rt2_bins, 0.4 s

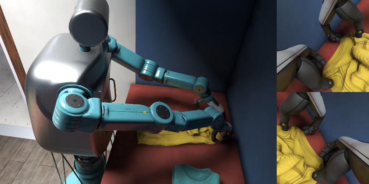R 669 2 16, -2 0 -100, 94 35 -2, 44, tips 15 17 124, 21 75 125, 4 76 125. L 664 122 16, -3 1 -100, -95 31 3, 43, tips 15 -18 124, 21 -76 125, 4 -76 125. Base. Camera 277 -722 886, -1 78 -63, 100 2 1

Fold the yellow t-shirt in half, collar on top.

0 125 127 128 128 128 128 255 131 158 118 127 109 122 128 117 125 125 129 128 128 128 128 255 131 98 118 127 147 122 128 138 125 128 128 128
